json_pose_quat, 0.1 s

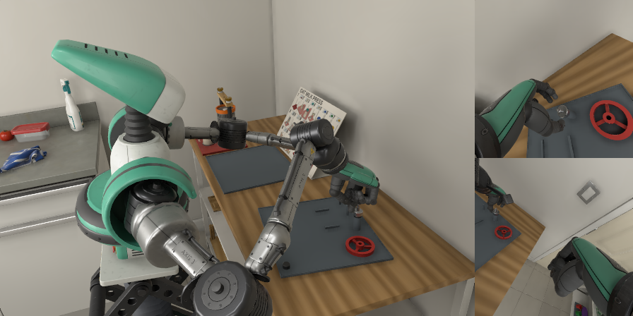R 457 -287 324, -2 -2 -100, 100 1 -2, 0, tips 21 44 80, 17 46 124, 6 44 74, -10 40 66, -23 39 60. L 659 9 110, -1 0 -100, -99 -10 1, 46, tips 15 -16 124, 24 -77 125, 6 -77 125, -10 -40 66, -21 -39 59. Base. Camera 72 -914 816, 20 87 -44, 96 -26 -8
{"right": {"position": [0.457, -0.287, 0.324], "rotation": [0.001, 0.705, 0.709, -0.013], "gripper": 0.000, "thumb": [0.021, 0.044, 0.080], "index": [0.017, 0.046, 0.124], "middle": [0.006, 0.044, 0.074], "ring": [-0.010, 0.040, 0.066], "little": [-0.023, 0.039, 0.060]}, "left": {"position": [0.659, 0.009, 0.110], "rotation": [0.004, 0.742, -0.670, -0.004], "gripper": 0.046, "thumb": [0.015, -0.016, 0.124], "index": [0.024, -0.077, 0.125], "middle": [0.006, -0.077, 0.125], "ring": [-0.010, -0.040, 0.066], "little": [-0.021, -0.039, 0.059]}, "base": [0.000, 0.000, 0.000]}

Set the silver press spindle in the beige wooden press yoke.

{"right": {"index": [0.017, 0.049, 0.125], "middle": [0.006, 0.043, 0.074], "ring": [-0.010, 0.040, 0.067], "little": [-0.022, 0.039, 0.060]}, "left": {"position": [0.659, 0.009, 0.088], "rotation": [0.003, 0.742, -0.670, -0.004], "little": [-0.022, -0.039, 0.059]}}
